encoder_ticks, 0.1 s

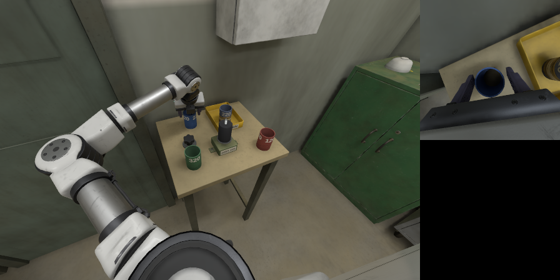R joints -42 94 81 102 106 84 123, 832 -83 63, 43 -2 -90, -5 -100 0, 70. Torso joints 525. Camera 248 -21 497, 67 -18 -72, -26 -97 0
1570,3114,2974,3209,3259,3002,3442,70,525

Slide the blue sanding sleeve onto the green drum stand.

1568,3109,2980,3212,3265,2997,3440,70,525
